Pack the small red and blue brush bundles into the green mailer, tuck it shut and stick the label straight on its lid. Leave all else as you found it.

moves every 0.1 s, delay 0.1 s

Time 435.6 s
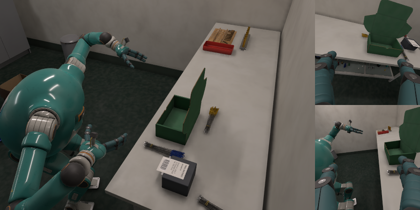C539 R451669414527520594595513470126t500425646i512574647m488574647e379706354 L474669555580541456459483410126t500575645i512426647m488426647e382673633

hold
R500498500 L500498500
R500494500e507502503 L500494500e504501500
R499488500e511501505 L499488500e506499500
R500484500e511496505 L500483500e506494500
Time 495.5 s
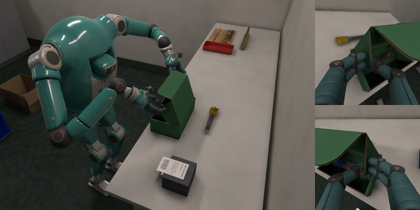C539 R504682465578562512502517401003t500489646i512509648m488509647e405676417 L531681523536560429422478441003t500509646i512489647m488490647e492658637

R503500502502504500500t500504498i500495498m500494499 L501500496498496501500t500493496i500508497m500507497
R507500503504509499500t500508495i500490495m500490497 L503501493497492501500t500490494i500512495m500512495
R510500504505513498500t500511493i500487493m500487495 L505501490495487502500t500489495i500511496
R513500504505515497500i500488495e513513520 L505501489494485502500t500489495
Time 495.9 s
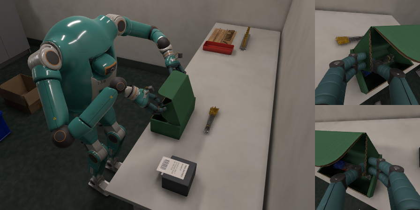C539 R507682465579561506490521403000t500491645i512508647m488507647e408680422 L533682521543558431430473434000t500508645i512491646m488491646e491666632

R513500504505514496500i500490495m500490496e512512520 L506501489494485501500
R512501503504511495500i500490496e507512518 L506502490495488499500
R507507501500505492500e493512509 L504507494495495495500
R501509499495498489500 L503510499496502489500
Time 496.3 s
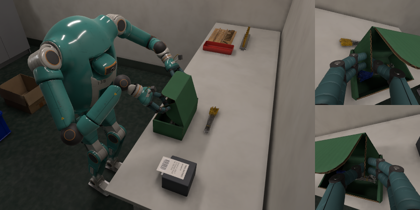C539 R511683466583556496477527407000t500490645i512508646m488507646e410685428 L535682517554553435441469425000t500508645i512491646m488491646e488676625

R496512498492492488500 L499513504497507486500
R493513499491489487500 L496514506497509485500e470507518
R492514500492489486500 L495515506497508485500e458521509
R493514501494490486500 L495515504496506485500e450531498
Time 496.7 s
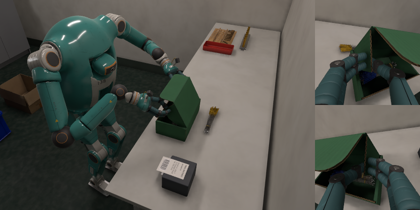C539 R509688465593538501494517402000t500490645i512508647m488507646e395687425 L534688520557537427428480434000t500508645i512491646m488491646e475681631

R494514501494492486500 L495515504495503485500e445533490
R495513502495495487500 L495515503495501487500e450527488
R497510503497497490500 L496512501496501490500e465517490
R499505502499498494500 L499507501497500494500e481508494
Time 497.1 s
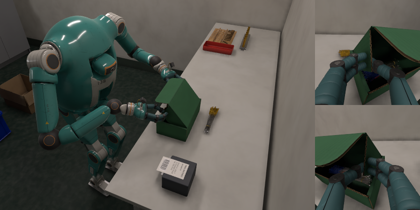C539 R506694466598521506504509401001t500490645i512508647m488507646e384692429 L532693521561521423423491437001t500509645i512491646m488491646e455692627

R502497501501499500500 L501499499500500501500e497504495
R504491500503500506500 L503493498503500507500e507503493
R504490500504500508500 L504491497503501508500e512502492
R503491500503499507500 L503492497503501507500t500488494m500509497e512501494
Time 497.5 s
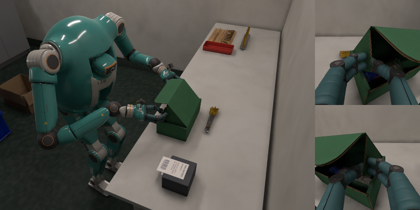C539 R507692465596526506503512401001t500489645i512508647m488507646e387689426 L533691521560526424424487436000t500509645i512491646m488491646e456694624

R502495501502499504500 Le508501496
R502497501
hold
hold
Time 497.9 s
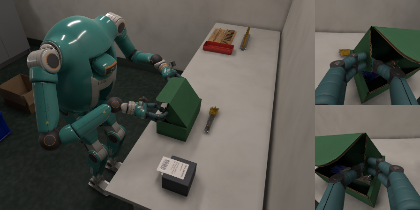C539 R507691465595530507503513401001t500489645i512508646m488507646e389687424 L533690521559529425425486436000t500508645i512491646m488491646e457694623

R500502503503498497500 L498503499496501500500
R499505505504498494500 L496507499493502499500e486502501
R498508505503498492500 L494510499494502497500e482504500
R498509504500498492500 L494512500495501495500e483503500
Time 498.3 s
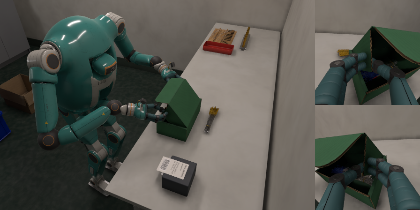C539 R507693466597523509505516401002t500489646i512508646m488507646e385690428 L532692521559523422424484438001t500509645i512490646m488490646e452695623

R498510503498499494500 L495513500497501494500e486502501
R498509502497500496500 L497512501499501494500e488502499
R498506501494502499500 L498508502504499495500e486505492
R499502499491503501500 L499505503508497495500e485508486
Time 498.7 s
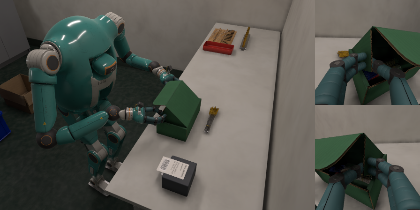C539 R505697466598518506505509401001t500489646i512507646m488507646e380695433 L531696522561517423423491437001t500508645i512491646m488491646e445697621

R500500499493502502500 L500503501507498497500e491506490
L500503500
hold
R501499500
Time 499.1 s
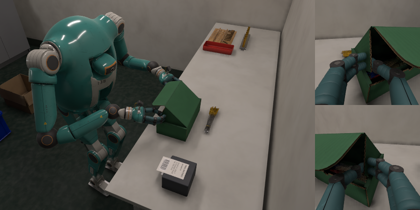C539 R505697466598520503503503400000t500490645i512507646m488506646e381694433 L531696522564519425424497435000t500508645i512491646m488491646e443699619

Lt500491496i500507497m500507497
L500502500t500497499i500502499m500502499
R500500499t500513494i500492497 L501502501t500501500i500499500m500499500e498501498
Lt500502500i500498500m500498500e496502496
R500500499 L500502501t500503500i500497500m500497500
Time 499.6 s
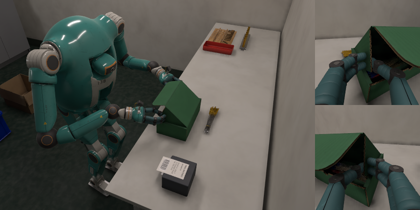C539 R505697466598519503503503400000t500490645i512507646m488506646e381694433 L531697522563520425424497435004t500510645i512489646m488490647e442699618

R500500499 L499501502t500504499i500496500m500495500e496501498
L496500503t500514500i500488500m500488500e491502497
L485498509t500522500i500481500m500481500e479499502
L476497517500501500500t500525500i500475500m500476500e474491515
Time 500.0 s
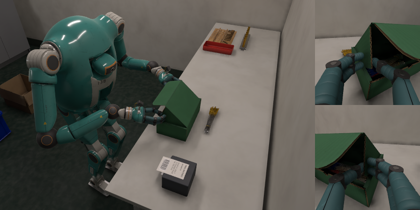C539 R505697465598520503503503400000t500489645i512507646m488506646e381694433 L527697525563520425424497435036t500528646i512475646m488475647e437699618

L480494528503505500500t500518500m500481500e492476541
L491491536508510500500i500489500
L511486529513516500500e556449562
L528481517517521501500e580445545
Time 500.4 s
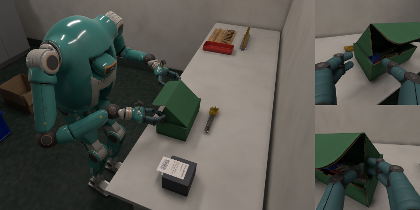C539 R505697465598519503503503400000t500490645i512507646m488506646e381694433 L525693537552529420416503446063t500541645i512460646m488461647e444684640

L540477501519523501500e594444522
L546474488519523501500e597444499
L545475479517521501500e586456479
L539477473515518501500e571470465
